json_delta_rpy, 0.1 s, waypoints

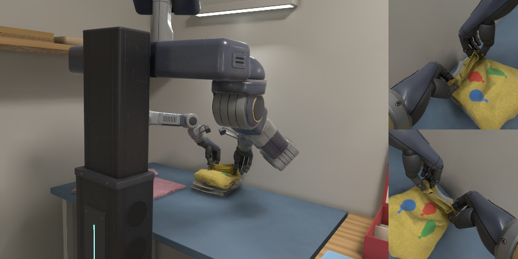R 618 101 87, -11 14 -98, 91 40 -5, 2, tips 17 43 123, 21 60 126, 4 60 125, -13 54 121, -28 56 109. L 606 217 87, -11 -14 -98, -94 33 5, 0, tips 16 -47 121, 16 -62 126, 4 -59 125, -12 -54 122, -28 -55 109. Base. Camera -599 -613 484, 78 61 -16, 62 -78 4

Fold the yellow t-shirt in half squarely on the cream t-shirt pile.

{"right": {"position": {"x": 0.2, "y": 0.9, "z": 0.0}, "rotation": {"roll": 0.0, "pitch": -0.2, "yaw": 0.0}, "grip": 0.00, "thumb": {"thumb_x": -0.2, "thumb_y": 10.9, "thumb_z": -4.1}, "index": {"index_x": -0.7, "index_y": -10.9, "index_z": -3.9}, "middle": {"middle_x": 0.2, "middle_y": -4.2, "middle_z": -1.8}, "ring": {"ring_x": 0.0, "ring_y": 1.4, "ring_z": 0.0}, "little": {"little_x": 0.1, "little_y": 0.0, "little_z": 0.0}}, "left": {"position": {"x": 1.1, "y": 1.5, "z": -0.3}, "rotation": {"roll": 0.0, "pitch": -0.4, "yaw": 0.0}, "thumb": {"thumb_x": 4.1, "thumb_y": -24.9, "thumb_z": -14.1}, "index": {"index_x": 3.8, "index_y": 21.6, "index_z": -8.4}, "middle": {"middle_x": 1.0, "middle_y": 7.5, "middle_z": -4.0}, "ring": {"ring_x": 0.0, "ring_y": -0.3, "ring_z": 0.0}, "little": {"little_x": 0.2, "little_y": -1.4, "little_z": 0.0}}, "base": {"forward": -0.5, "left": -0.1, "turn_left": 0.0}}
